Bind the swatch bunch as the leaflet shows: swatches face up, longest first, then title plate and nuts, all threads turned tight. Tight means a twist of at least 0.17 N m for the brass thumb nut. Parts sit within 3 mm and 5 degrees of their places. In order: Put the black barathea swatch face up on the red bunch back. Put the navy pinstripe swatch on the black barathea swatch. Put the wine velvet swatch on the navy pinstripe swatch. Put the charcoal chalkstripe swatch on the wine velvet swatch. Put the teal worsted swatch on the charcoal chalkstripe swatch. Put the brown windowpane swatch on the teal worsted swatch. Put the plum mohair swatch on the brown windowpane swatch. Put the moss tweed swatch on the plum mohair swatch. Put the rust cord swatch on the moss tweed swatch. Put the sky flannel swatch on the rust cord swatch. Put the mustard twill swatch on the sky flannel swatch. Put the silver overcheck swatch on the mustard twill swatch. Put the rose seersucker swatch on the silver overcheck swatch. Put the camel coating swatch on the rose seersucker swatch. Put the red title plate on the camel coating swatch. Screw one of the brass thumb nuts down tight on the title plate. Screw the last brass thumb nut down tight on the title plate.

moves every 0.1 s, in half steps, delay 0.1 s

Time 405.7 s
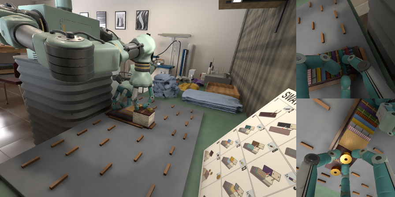C520 R498559390500600499522501598029t500478647i520512646m480511646e459506332 L470571405467566432407491536009t500500646i516490609m484491608e508531512

R500496500500362500500i501500500
R498498500500360500500
R498498500500360500500
R498498498500360500500
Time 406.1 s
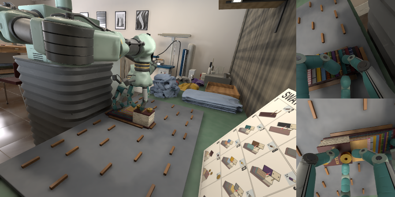C520 R498559390500600500439500579031t500476647i520512646m480511646e460498331 L470571405467566432407491536009t500500646i516490609m484491608e508531512

R500498498500362500500e502470500
R498498500500362500500
R498498500500360500500
R498498500500360500500
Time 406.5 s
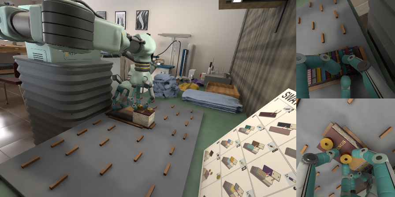C520 R498559390500600500400500505031t500476647i520512646m480511646e461492331 L470571405467566432407491536009t500500646i516490609m484491608e508531512

R498498498500360500500
R498498498500360500500
R498498498500360500500
R500496498500360500500
